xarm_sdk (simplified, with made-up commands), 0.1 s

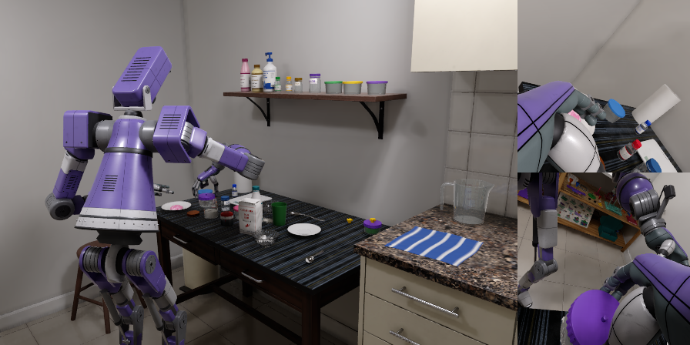R 399 -149 165, 0 1 -100, -45 89 1, 71, tips 15 6 124, 24 92 125, 5 92 125, -10 43 56. L 437 59 169, 56 -78 -28, -79 -60 8, 92, tips 15 7 124, 24 -100 125, 6 -100 125, -10 -40 66. Base. Camera -1360 -812 710, 95 22 -23, 22 -97 -2
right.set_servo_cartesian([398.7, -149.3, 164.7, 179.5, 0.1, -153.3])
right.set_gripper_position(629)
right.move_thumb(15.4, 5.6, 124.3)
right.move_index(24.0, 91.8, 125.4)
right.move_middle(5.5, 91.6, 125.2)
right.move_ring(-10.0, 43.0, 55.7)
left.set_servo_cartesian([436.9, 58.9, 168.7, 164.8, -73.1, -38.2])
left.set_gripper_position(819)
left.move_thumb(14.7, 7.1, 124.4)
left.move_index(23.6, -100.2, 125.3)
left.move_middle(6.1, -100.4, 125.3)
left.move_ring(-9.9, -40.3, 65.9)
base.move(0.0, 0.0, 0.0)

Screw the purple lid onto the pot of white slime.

right.set_servo_cartesian([403.6, -146.3, 174.7, 179.9, -0.1, -137.8])
right.set_gripper_position(499)
right.move_thumb(17.7, 41.6, 118.3)
right.move_index(22.1, 72.5, 125.4)
right.move_middle(5.8, 73.4, 123.1)
right.move_ring(-10.0, 42.6, 56.0)
left.set_servo_cartesian([423.0, 11.5, 166.0, 165.3, -78.0, -49.3])
left.set_gripper_position(817)
left.move_middle(6.0, -100.0, 125.2)
left.move_ring(-9.9, -40.3, 66.0)
base.move(0.1, 0.0, 0.0)
